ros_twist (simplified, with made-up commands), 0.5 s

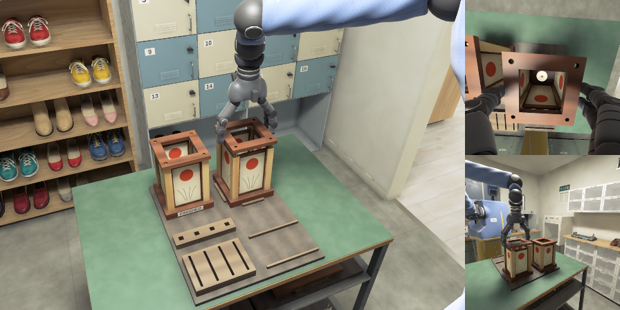R 835 -216 232, -1 1 -100, -19 -98 0, 135, tips 0 -80 177, 15 77 178, -15 77 179. Base. Camera 67 369 880, 65 -46 -61, -56 -83 2

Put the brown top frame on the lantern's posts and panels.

twist: {linear: {x: 0.001, y: 0.003, z: -0.010}, angular: {x: 0.00, y: 0.00, z: 0.00}}
gripper: {position: 0.120}
thumb: {thumb_x: 0.000, thumb_y: 0.000, thumb_z: 0.000}
index: {index_x: 0.000, index_y: 0.000, index_z: 0.000}
middle: {middle_x: 0.000, middle_y: 0.000, middle_z: 0.000}
cmd_vel: {linear: {x: 0.000, y: 0.000}, angular: {z: 0.000}}
